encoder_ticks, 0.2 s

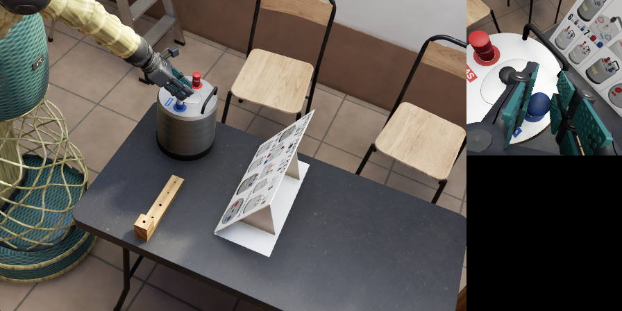R joints 141 8 42 128 51 31 114, 642 107 301, 58 33 -75, 50 -87 0, 25. Torso joints 643. Camera 1081 -1120 1535, -13 64 -76, 94 31 10
3650,2145,2527,3501,2624,2404,3341,25,643

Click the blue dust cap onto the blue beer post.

3644,2144,2528,3501,2620,2407,3343,0,643
